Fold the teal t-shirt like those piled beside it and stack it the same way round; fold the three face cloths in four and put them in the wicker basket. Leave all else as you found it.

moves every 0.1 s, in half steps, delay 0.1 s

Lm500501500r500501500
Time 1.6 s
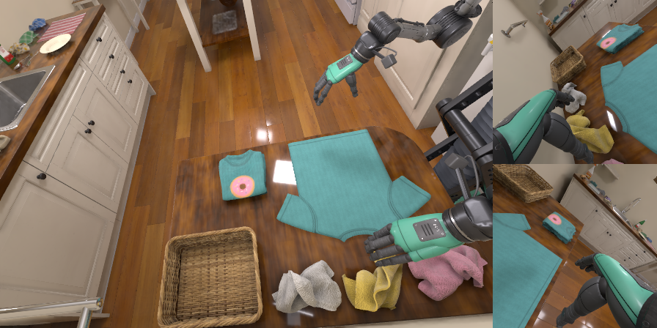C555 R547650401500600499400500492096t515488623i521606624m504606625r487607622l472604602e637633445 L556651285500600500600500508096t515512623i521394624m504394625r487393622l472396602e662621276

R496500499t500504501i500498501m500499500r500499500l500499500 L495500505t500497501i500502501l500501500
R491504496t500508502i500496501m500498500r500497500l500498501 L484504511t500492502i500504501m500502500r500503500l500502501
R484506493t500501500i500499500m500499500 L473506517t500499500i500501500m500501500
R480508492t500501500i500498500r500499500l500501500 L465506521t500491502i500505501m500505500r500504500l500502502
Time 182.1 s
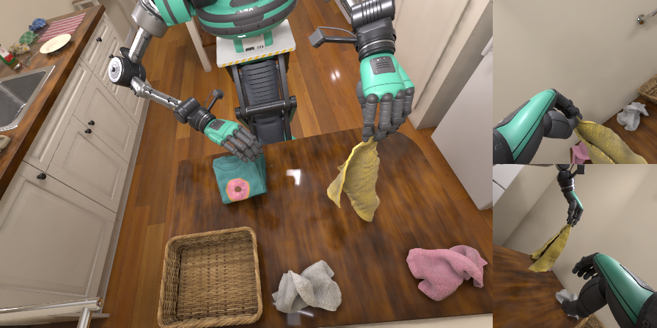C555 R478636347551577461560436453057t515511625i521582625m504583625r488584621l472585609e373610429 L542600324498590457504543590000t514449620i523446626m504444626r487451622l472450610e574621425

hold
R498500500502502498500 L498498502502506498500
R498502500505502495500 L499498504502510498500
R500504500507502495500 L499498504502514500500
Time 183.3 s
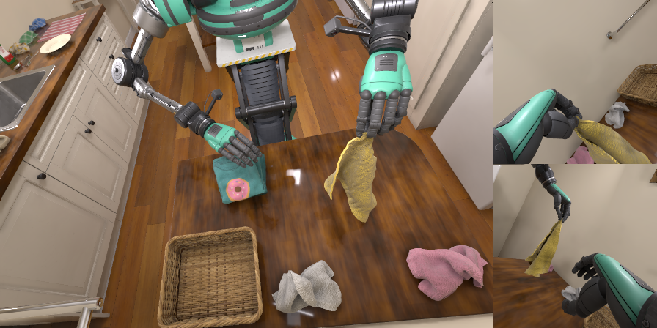C555 R477638347559574469548437439056t515511625i522582625m504582625r487583622l472584609e374612431 L541600327490592462530539587000t514449620i522446626m504444626r487451622l472450610e580618427

R496508499516506487500i499500500r500499500 L496498509502526498500
R496508499516506487500t500501500i499500500m500499500 L496498511502526498500
R498510498516506487500t500500499m500499500l500499500 L496498511504528497500
R498510498516506487500t500504500i500497500 L498498511504530497500
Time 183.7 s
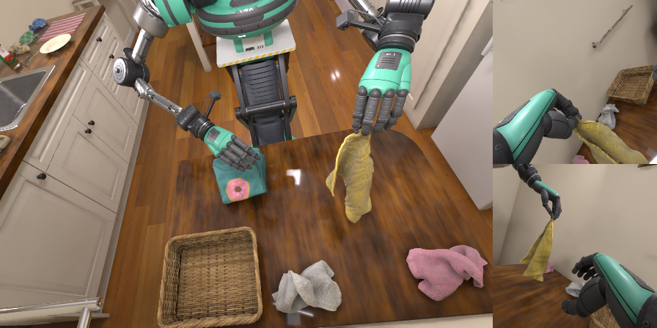C555 R477640347565571475539440430055t515512625i521582625m504582625r487582622l472584609e374613432 L540600329485593465547538580000t513449620i521446626m504444626r487451622l472450610e582616427

R498510498517508484500t500501500i501500500r500499500 L496498511504530497500
R496510499517508484500i500499500 L496500511502530498500
R496512501517506484500m500499500 L496500511501530496500
R496512499517506484500 L496498511503530495500
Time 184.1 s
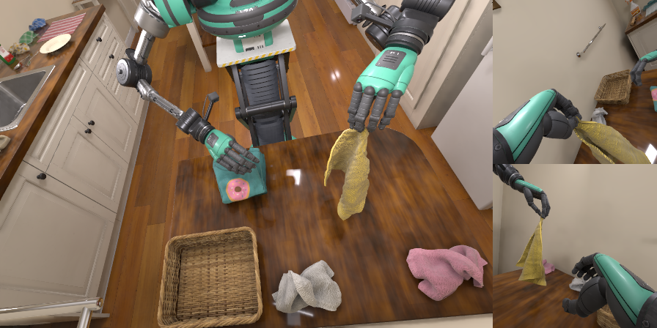C555 R476642347572567480529446421052t515514624i521581625m504581625r487581622l472583609e375615433 L539600332480594471564535569000t513449620i521446626m504444626r487451622l472450610e583613425

R496512499517508484500t500501500 L496498511503530495500
R496512499517508484500t500501500 L494498509504532497500
R496512499517508484500r500499500l500499500 L494500511504532497500
R496510499518506486500i500499500m500499500 L496498511504530497500
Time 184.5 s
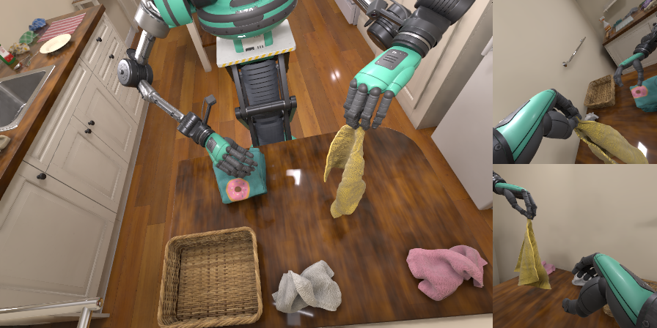C555 R476645347578560484518454413052t515514624i521580625m504581625r487581622l472583609e375616434 L538600334477595478579531553000t513449620i521446626m504444626r487451622l472450610e583610421

R498510500517506484500 L496498511503530495500
R498510500517508484500 L496498511503530495500
R496512501517508484500r500499500 L494500511504530497500
R496512501518506486500 L496498509502528498500
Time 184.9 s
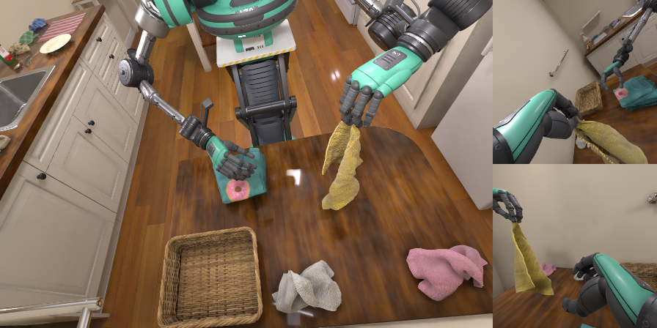C555 R475647346584553487509464407051t515514624i521580625m504580625r487580622l472582609e376617435 L537600337476596485589528535000t513449620i521446625m504444626r487451622l472450610e582607417

R496510499516506487500l500499500 L496498509502528498500
R498510498516506487500t500501500i500499500m500499500 L494498509503528495500
R498512500516506487500 L494500509503526495500
R498510500516506487500 L496498509504526497500
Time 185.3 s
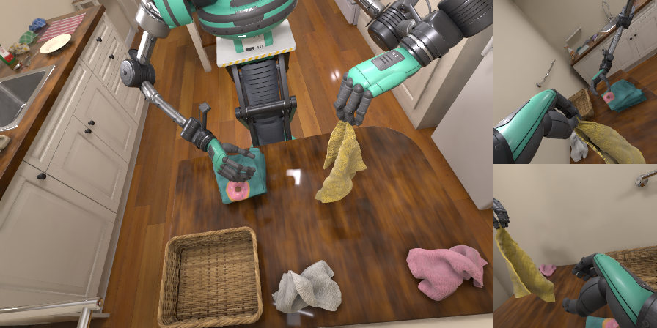C555 R475649346588546489501475403050t515514624i521579625m504580625r487580622l472581609e377617436 L536600339476597492595525516000t513449620i521446625m504444626r487451622l472450610e580604412

R496510501514506487500r500499500 L496498509502524498500e497480484
R496508499514506487500 L496498509502524498500e506474489
R496508499512506489500 L497498507502522498500e510472490
R498508500512504489500e503504504 L497500507504520497500
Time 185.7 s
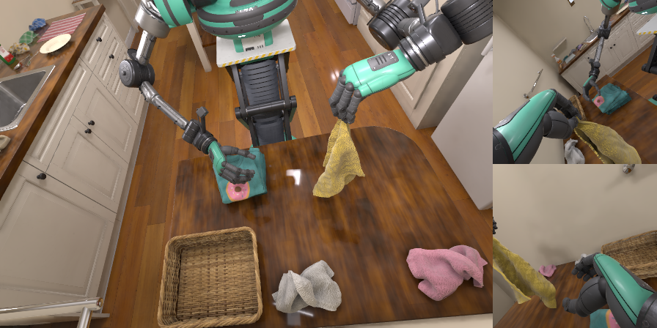C555 R474651346592538490495486401049t515515624i521579625m504579625r487579622l472581609e376616435 L535600341477597497597523499000t513449620i521446625m504443626r487451622l472450610e579600409

R498508500510504490500t500501500l500499500e497496496 L498500509502518498500e500480490
R498506498511504492500t500505500i500497500m500498500e497492493 L495498507502518498500e500480492
R498508500509504492500t500501500i500499500m500499500 L497498505502516498500
R498504500507504493500e497494496 L497498505502514498500e500484492
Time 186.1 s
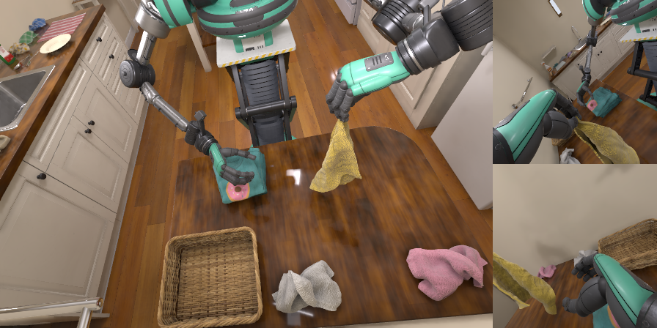C555 R474652346594532490491495401047t515516624i521578625m504578625r487579622l472581609e376617435 L534600343479598502597521485000t512449620i521446625m504443626r487451622l472450610e580595407

R498504502507502495500 L499500504502512498500
R498502500
hold
hold
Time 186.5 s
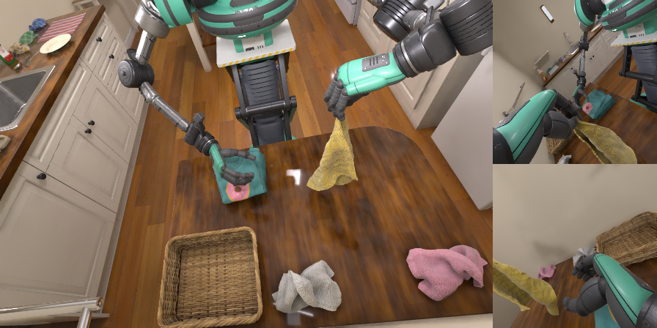C555 R474653346595529489489500401046t515516624i521578625m504578625r487579622l472580609e376616435 L534600343480598505595520478000t512449620i521446625m504443627r487451622l472450610e579593405

hold
hold
hold
Lt507477486
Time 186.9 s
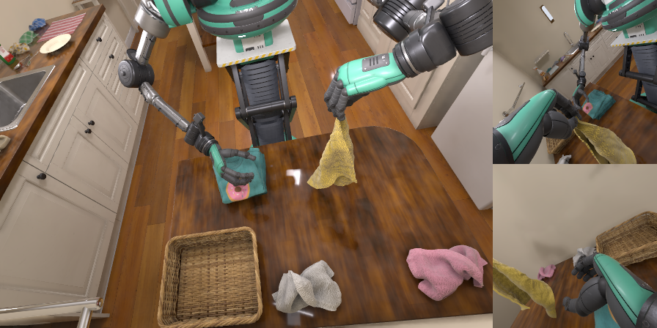C555 R474653346595529489489500401046t515516624i521578625m504578625r487579622l472580609e376616435 L534600343480598505595520478000t512449620i521446625m504443627r487451622l472450610e579593405

hold
hold
hold
hold
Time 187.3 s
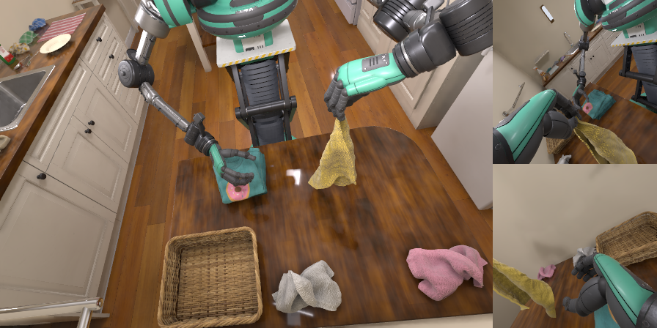C555 R474653346595529489489500401046t515516624i521578625m504578625r487579622l472580609e376616435 L534600343480598505595520478000t512449620i521446625m504443627r487451622l472450610e579593405

hold
hold
hold
hold
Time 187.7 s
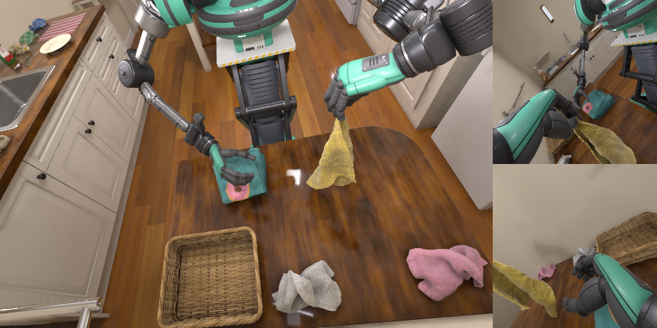C555 R474653346595529489489500401046t515516624i521578625m504578625r487579622l472580609e376616435 L534600343480598505595520478000t512449620i521446625m504443627r487451622l472450610e579593405

hold
hold
hold
hold
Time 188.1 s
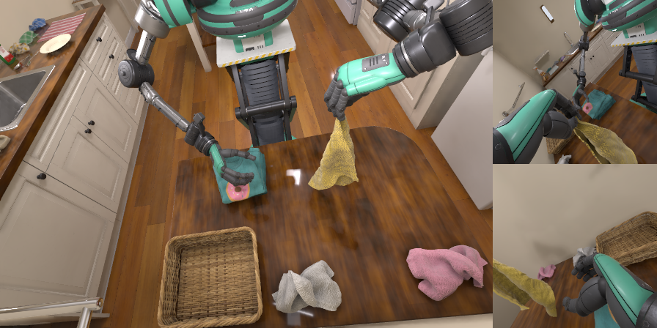C555 R474653346595529489489500401046t515516624i521578625m504578625r487579622l472580609e376616435 L534600343480598505595520478000t512449620i521446625m504443627r487451622l472450610e579593405

hold
hold
hold
hold
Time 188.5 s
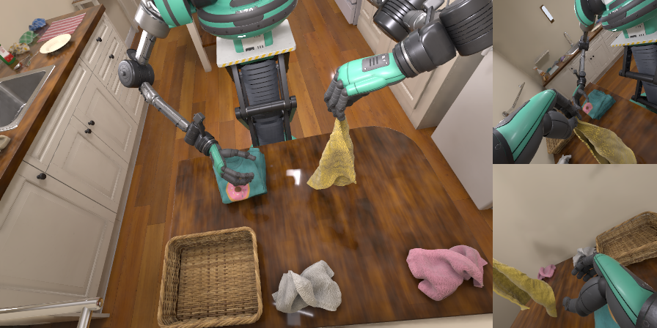C555 R474653346595529489489500401046t515516624i521578625m504578625r487579622l472580609e376616435 L534600343480598505595520478000t512449620i521446625m504443627r487451622l472450610e579593405

hold
hold
hold
hold
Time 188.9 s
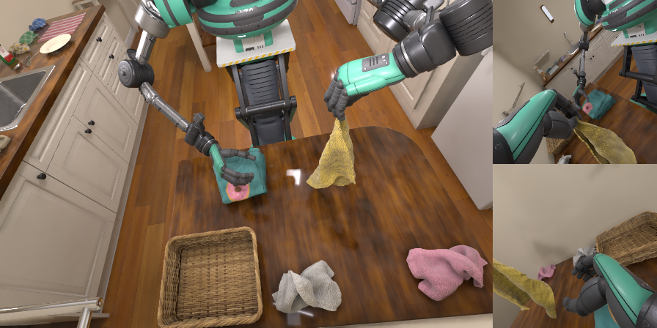C555 R474653346595529489489500401046t515516624i521578625m504578625r487579622l472580609e376616435 L534600343480598505595520478000t512449620i521446625m504443627r487451622l472450610e579593405

hold
hold
hold
R511500502499500496500r500499500e495484474
R517502503501498494500t500501500l500499500e492470457
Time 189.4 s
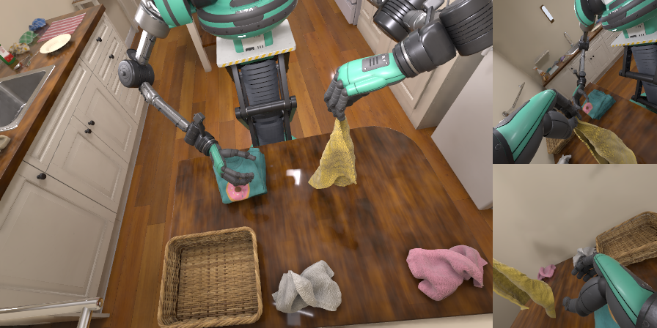C555 R474653346595529489489500401046t515516624i521578625m504578625r487579622l472580609e376616435 L534600343480598505595520478000t512449620i521446625m504443627r487451622l472450610e579593405

R518504501501498494500t499500500i500499500e497478462
R523506502501498494500t500501500i501500500r500499500
R527508503499498494500i500499500m500499500
R531506504498496492500m500499500r500499500l500499500
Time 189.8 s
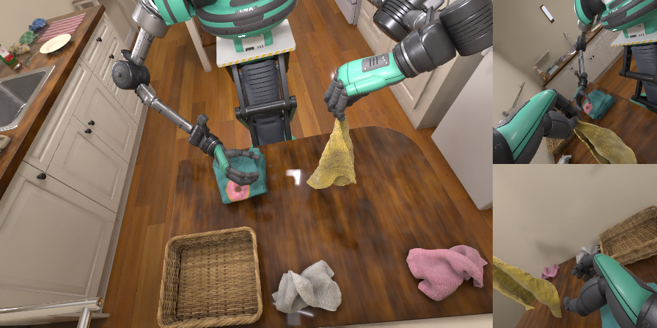C555 R478654347596525491490500400046t515517624i521577625m504578625r487578622l472580609e376613427 L534600343480598505595520478000t512449620i521446625m504443627r487451622l472450610e579593405

R536508505500496490500t500505500i500498500r500499500
R537508503500496490500t500501500m500499500r500498500l500499500
R539510503500496490500t500504500i500498500m500498500r500499500
R540510505500496490500t500499500i500500501m499500500r500499500l500499500
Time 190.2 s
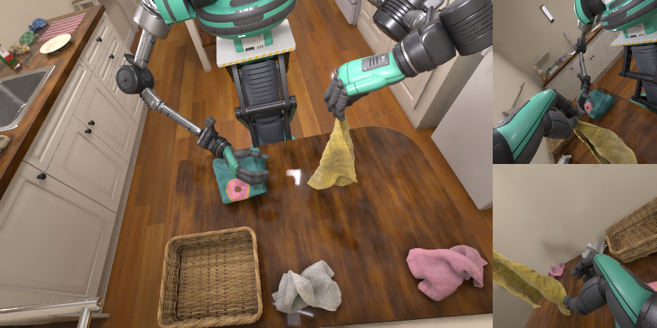C555 R485655348598518493493500400042t515520625i521576625m504577625r487577622l472579609e380615423 L534600343480598505595520478000t512449620i521446625m504443627r487451622l472450610e579593405

R540510505500496490500i500499500m500499500r500499500
R542510504500496490500t500500499l500498500
R544510506500496490500t500500499m500498500r500499500
R544510504500496488500t500501500i500499500r500499500
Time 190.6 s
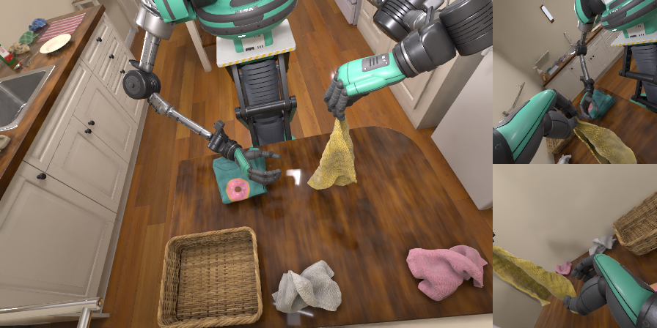C555 R494657349599510496496501400041t515519624i521575626m504575625r487576622l472578609e386618418 L534600343480598505595520478000t512449620i521446625m504443627r487451622l472450610e579593405

R542510504500496488500t500503500i500498500m500499500r500499500
R540508505500496490500t500501501i500499500m500499500r500498500l500499500
R540508505500498490500t500502500i500498500m500499500r500499500
R538510505500498490500t500499500i500499500m500499500r500499500
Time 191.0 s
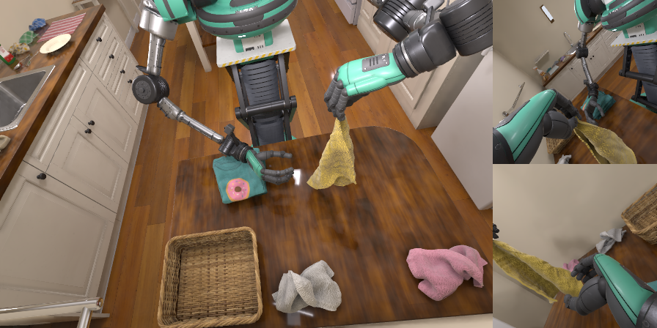C555 R503659350600502499499501400037t515521624i521573625m504574625r487574622l472576609e394621415 L534600343480598505595520478000t512449620i521446625m504443627r487451622l472450610e579593405

R536510505500496492500m500499500
R533508504500496492500t499500500r500499500l500499500
R531506502498498492500t500501500
R527506503499498494500t500501500
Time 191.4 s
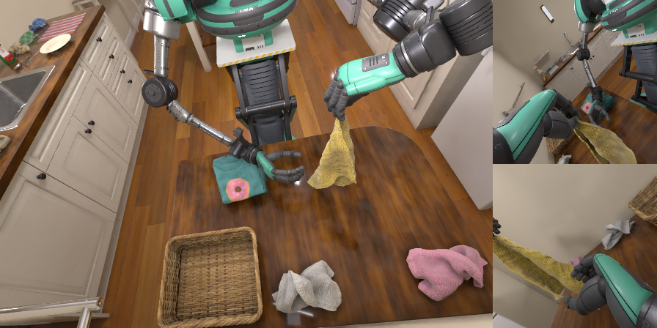C555 R511660351600495502502501400037t515521624i521572625m504573625r487573622l472576609e402623412 L534600343480598505595520478000t512449620i521446625m504443627r487451622l472450610e579593405

R523504502501498494500
R517504503501498496500
R511502502
hold
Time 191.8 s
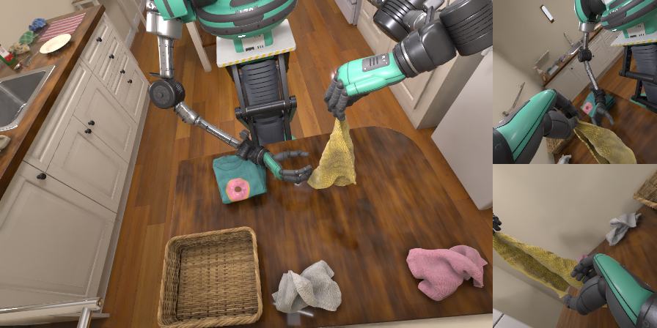C555 R516661351599490503503500400036t515521624i521572625m504573625r487573622l472575609e408624411 L534600343480598505595520478000t512449620i521446625m504443627r487451622l472450610e579593405

hold
R500498500500500498500
hold
R500500500500500500500
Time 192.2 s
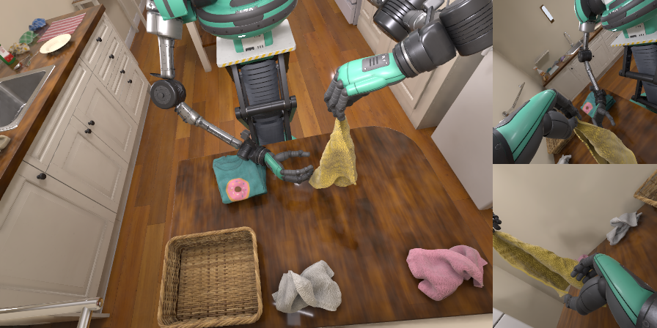C555 R516661351599490503503500400036t515521624i521572625m504573625r487573622l472575609e408625411 L534600343480598505595520478000t512449620i521446625m504443627r487451622l472450610e579593405

hold
hold
hold
hold
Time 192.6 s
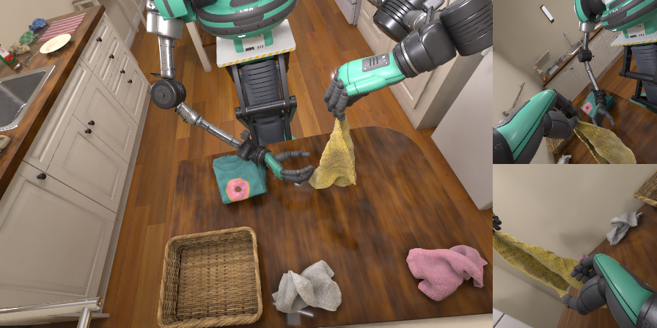C555 R516662351599490503503500400036t515521624i521572625m504573625r487573622l472575609e408625411 L534600343480598505595520478000t512449620i521446625m504443627r487451622l472450610e579593405

hold
hold
hold
hold
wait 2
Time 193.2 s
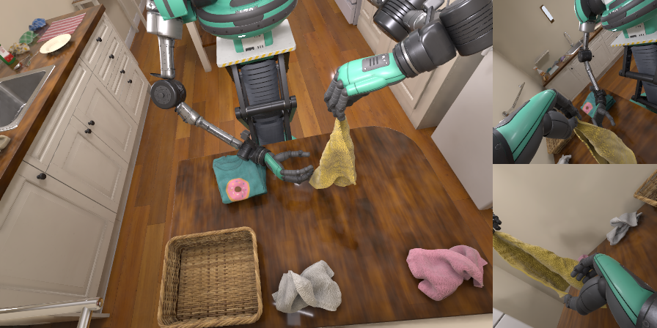C555 R516662351599490503503500400036t515521624i521572625m504573625r487573622l472575609e408625411 L534600343480598505595520478000t512449620i521446625m504443627r487451622l472450610e579593405

hold
R501500506500506500500m500499500
R502500512500512500500
R503502518500516500500
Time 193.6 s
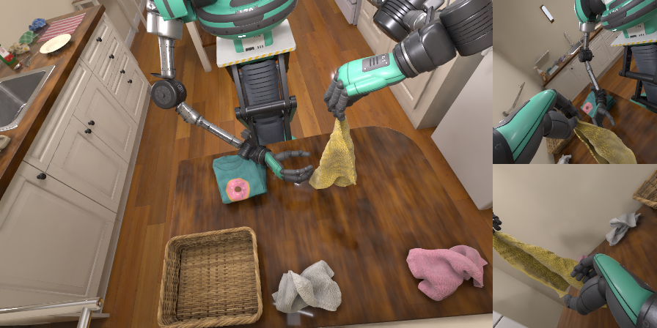C555 R516662352599490501501500400036t515522624i521572625m504572625r487573622l472575609e408625412 L534600343480598505595520478000t512449620i521446625m504443627r487451622l472450610e579593405

R504500520500518498500 L498498502
R506502519500520498500e510524541
R506502519500522498500r500499500l501499500e514526542
R508502519500526500500i500499500e520528549
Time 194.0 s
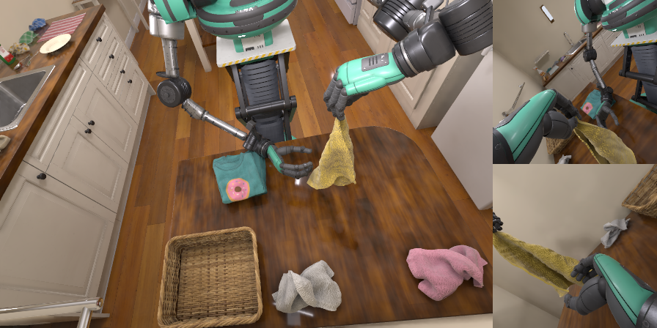C555 R517662355599489487487500401035t515522624i521572625m504572625r487573622l472575609e409630420 L534600344480598505595520478000t512449620i521446625m504443627r487451622l472450610e579593405

R510502520500526500500e527528554
R510500519498528498500
R511500516498530498500
R513502516500532500500t500501500
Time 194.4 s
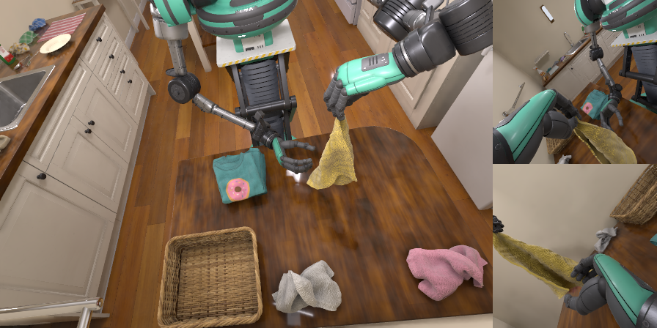C555 R519662358594489468468499405035t515522624i521571625m504572625r487572622l473574609e414636430 L534600343480598505595520478000t512449620i521446625m504443627r487451622l472450610e579593405

R515502513500532500500
R516500511500532498500
R516500509500532498500t500499500l500499500
R518500509500530498500t500501500m500499500
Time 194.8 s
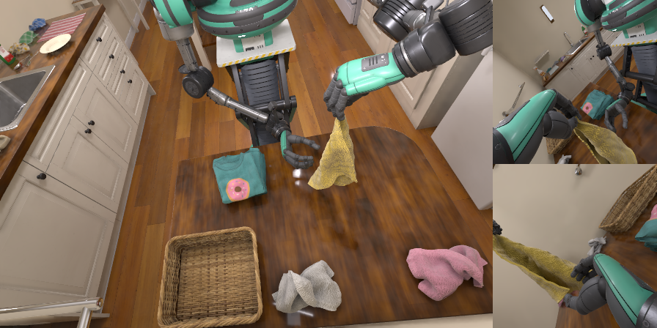C555 R522662360584488447446500416034t515522624i521571625m504572625r487572622l473574609e425639440 L534600343480598505595520478000t512449620i521446625m504443627r487451622l472450610e579593405

R519500504500526500500
R518498501500516500500t500501500e540496498
R518498497e522496486
R517498491e514496479
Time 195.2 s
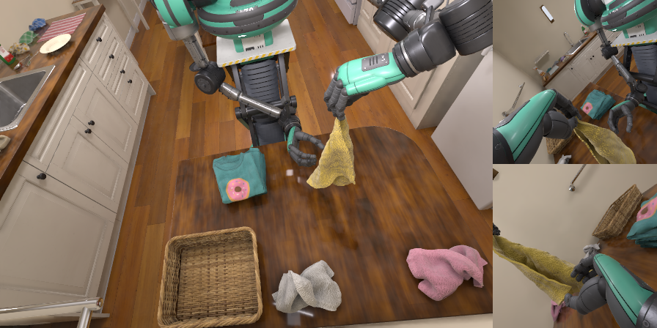C555 R525663360575488434434499425033t515523624i521571625m504571625r487572622l473573609e437639443 L534600344480598505595520478000t512449620i521446625m504443627r487451622l472450610e579593405

R518496488e516494479
R518498486e516494479
R519496484e518492476
R517498484e518492476
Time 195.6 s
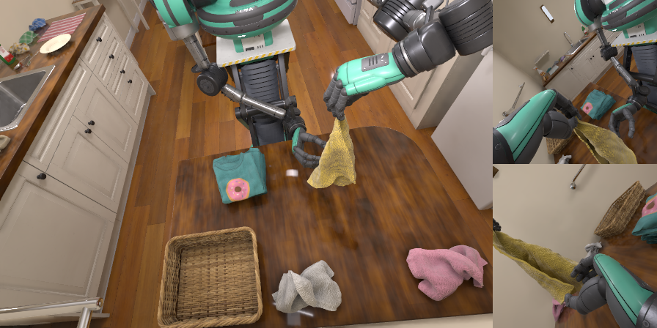C555 R529662357575488435434500425033t515523624i521571625m504571625r487572622l473573609e440638439 L534600343480598505595520478000t512449620i521446625m504443627r487451622l472450610e579593405

R517496484e516492479
R515496483e516492479 L500500500
R515496485e516492479
R511498486e515490481
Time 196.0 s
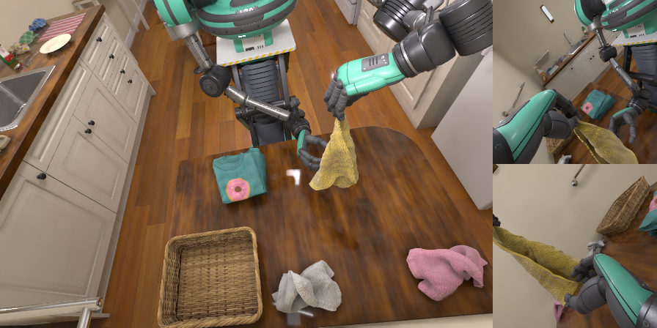C555 R532661354575488435434500425033t515523624i521571625m504571625r487572622l473573609e444636434 L534600343480598505595520478000t512449620i521446625m504443627r487451622l472450610e579593405

R510498488e511492484
Re506496491
hold
hold
